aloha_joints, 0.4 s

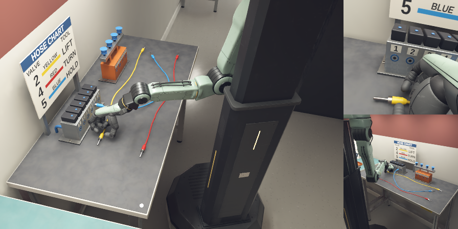R joints -96 7 89 -12 -52 54, 14 599 12, -33 27 -91, 58 81 3, 14, tips 22 33 129, 23 80 131, 8 52 89, -13 48 80. Torso joints 744. Base. Camera -889 510 976, 71 -16 -69, -18 -98 5
[-1.682, 0.120, 1.555, -0.212, -0.907, 0.937, 0.13, 0.022, 0.033, 0.129, 0.023, 0.080, 0.131, 0.008, 0.052, 0.089, -0.013, 0.048, 0.080, 0.744, 0.000, 0.000, 0.000]

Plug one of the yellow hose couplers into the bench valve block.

[-1.680, 0.132, 1.494, -0.210, -0.857, 0.935, 0.12, 0.022, 0.032, 0.128, 0.024, 0.080, 0.130, 0.008, 0.052, 0.089, -0.013, 0.049, 0.079, 0.744, 0.000, 0.000, 0.000]
